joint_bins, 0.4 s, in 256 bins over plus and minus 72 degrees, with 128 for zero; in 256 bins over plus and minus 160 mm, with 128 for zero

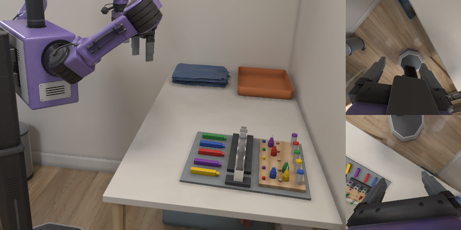R joints 138 40 67 112 93 106 -150, 406 -122 1115, 0 0 -100, 0 100 0, 94. L joints 143 43 48 97 -22 -103 70, 502 241 1101, 0 0 -100, 0 -100 0, 94. Torso joints 734. Base. Camera -371 -1456 1506, 53 76 -38, 83 -56 4

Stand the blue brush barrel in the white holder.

129 128 128 129 128 128 129 255 129 129 128 129 128 128 129 255 128 211 120 108
